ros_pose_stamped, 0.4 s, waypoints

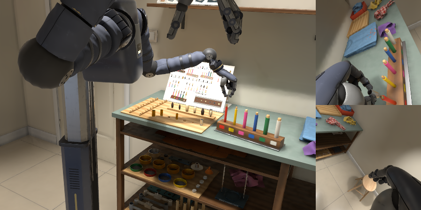R 315 -469 582, 0 0 -100, 100 0 0, 96, tips 15 -12 123, 21 106 124, 4 106 125, -13 107 122, -28 104 102. L 522 418 198, 3 0 -100, -100 5 -3, 1, tips 15 -36 124, 16 -59 125, 7 -44 67, -10 -41 60, -21 -40 54. Base. Camera 281 -1073 643, -7 94 -33, 100 9 3
right_pose: {position: {x: 0.3155, y: -0.4693, z: 0.5817}, orientation: {x: -0.708, y: -0.707, z: -0.001, w: 0.001}}
right_gripper: {position: 0.0960}
right_thumb: {thumb_x: 0.0149, thumb_y: -0.0120, thumb_z: 0.1231}
right_index: {index_x: 0.0211, index_y: 0.1056, index_z: 0.1242}
right_middle: {middle_x: 0.0039, middle_y: 0.1063, middle_z: 0.1253}
right_ring: {ring_x: -0.0126, ring_y: 0.1067, ring_z: 0.1216}
right_little: {little_x: -0.0282, little_y: 0.1043, little_z: 0.1022}
left_pose: {position: {x: 0.5219, y: 0.4178, z: 0.1982}, orientation: {x: -0.690, y: 0.723, z: -0.013, w: 0.011}}
left_gripper: {position: 0.0008}
left_thumb: {thumb_x: 0.0151, thumb_y: -0.0356, thumb_z: 0.1242}
left_index: {index_x: 0.0161, index_y: -0.0591, index_z: 0.1254}
left_middle: {middle_x: 0.0067, middle_y: -0.0436, middle_z: 0.0674}
left_ring: {ring_x: -0.0102, ring_y: -0.0407, ring_z: 0.0599}
left_little: {little_x: -0.0212, little_y: -0.0401, little_z: 0.0543}
base: {forward: 0.0000, left: 0.0000, turn_left: 0.000}

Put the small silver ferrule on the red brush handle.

right_pose: {position: {x: 0.3155, y: -0.4691, z: 0.5818}, orientation: {x: -0.708, y: -0.707, z: -0.001, w: 0.001}}
left_pose: {position: {x: 0.5219, y: 0.4179, z: 0.1842}, orientation: {x: -0.690, y: 0.723, z: -0.014, w: 0.011}}
left_gripper: {position: 0.0000}
left_thumb: {thumb_x: 0.0157, thumb_y: -0.0410, thumb_z: 0.1225}
left_index: {index_x: 0.0167, index_y: -0.0541, index_z: 0.1237}
left_middle: {middle_x: 0.0066, middle_y: -0.0435, middle_z: 0.0677}
left_ring: {ring_x: -0.0099, ring_y: -0.0404, ring_z: 0.0599}
left_little: {little_x: -0.0207, little_y: -0.0400, little_z: 0.0543}
base: {forward: 0.0001, left: 0.0000, turn_left: 0.000}
